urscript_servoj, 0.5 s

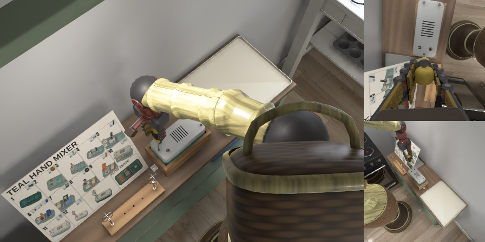R joints -34 -2 27 102 -2 53 93, 439 264 303, 3 -2 -100, -84 -54 -1, 31. Torso joints 315. Base. Camera -38 339 1439, 39 -13 -91, -33 -94 -1
servoj([-0.5905, -0.0418, 0.4790, 1.7719, -0.0424, 0.9199, 1.6214])
rq_move(196)
set_torso([0.315])
set_base([0.000, 0.000, 0.0000])

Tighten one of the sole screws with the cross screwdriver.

servoj([-0.5793, -0.0155, 0.4787, 1.7408, -0.0197, 0.9582, 2.7730])
rq_move(214)
set_base([0.000, 0.000, 0.0001])
